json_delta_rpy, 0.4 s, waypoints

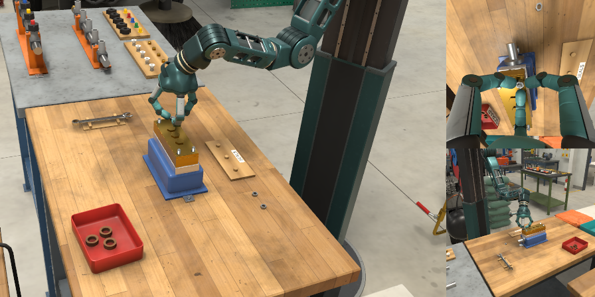R 501 -231 116, 6 -4 -100, -33 94 -6, 17, tips 0 -17 136, 14 8 137, -15 8 137. Base. Camera 1417 469 807, -72 -43 -55, -56 82 9

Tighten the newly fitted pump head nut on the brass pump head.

{"arm": {"position": {"x": 0.1, "y": -1.6, "z": 0.2}, "rotation": {"roll": -2.1, "pitch": 2.0, "yaw": 34.3}, "thumb": {"thumb_x": 0.0, "thumb_y": 0.3, "thumb_z": 0.0}, "index": {"index_x": -0.3, "index_y": 0.1, "index_z": 0.0}, "middle": {"middle_x": 0.0, "middle_y": 0.0, "middle_z": -1.0}}}
